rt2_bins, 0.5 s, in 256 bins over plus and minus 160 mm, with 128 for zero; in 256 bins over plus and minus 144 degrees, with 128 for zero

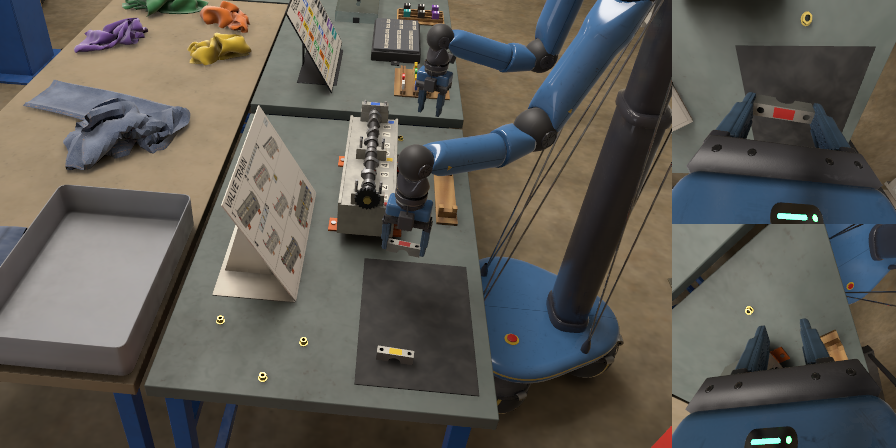R 436 -119 129, 0 0 -100, -94 35 0, 44. L 503 492 110, 0 1 -100, -99 17 0, 76. Base. Camera 588 1606 1057, 5 -78 -63, -99 -9 4

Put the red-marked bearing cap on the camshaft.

0 128 128 128 128 128 128 134 169 67 194 128 128 133 77 128 128 128
